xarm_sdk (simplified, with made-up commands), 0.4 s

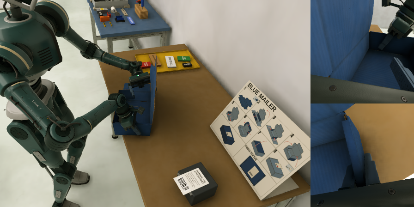R 514 -122 879, 44 2 -90, 2 -100 -1, 10. L 522 95 949, 35 -93 -8, -92 -34 -18, 110. Base. Camera 602 -930 1763, -1 75 -66, 100 6 4
right.set_servo_cartesian([514.4, -122.2, 878.5, -179.3, -26.2, 0.6])
right.set_gripper_position(80)
left.set_servo_cartesian([522.4, 95.3, 949.4, -113.0, -78.8, -136.6])
left.set_gripper_position(850)
base.move(0.0, 0.0, 0.0)

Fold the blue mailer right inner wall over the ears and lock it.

right.set_servo_cartesian([514.8, -123.5, 853.6, -180.0, -27.9, 0.5])
right.set_gripper_position(65)
left.set_servo_cartesian([524.8, 94.7, 948.1, -114.0, -78.7, -135.6])
base.move(0.1, 0.2, 0.0)
